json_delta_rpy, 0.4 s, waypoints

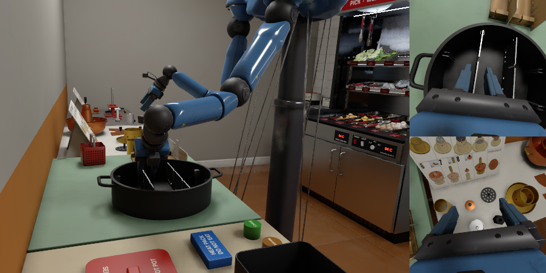R 523 -376 1006, 58 -21 -79, -6 -97 21, 94. L 570 373 900, 7 -61 -79, -99 -11 -1, 32. Base. Camera 656 1339 1210, -26 -94 -21, -97 26 4

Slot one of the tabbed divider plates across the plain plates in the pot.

{"right": {"position": {"x": 0.0, "y": -0.2, "z": -0.1}, "rotation": {"roll": 0.1, "pitch": 0.0, "yaw": 0.0}}, "left": {"position": {"x": -22.1, "y": -151.2, "z": 24.7}, "rotation": {"roll": 2.8, "pitch": 1.2, "yaw": -0.4}}}
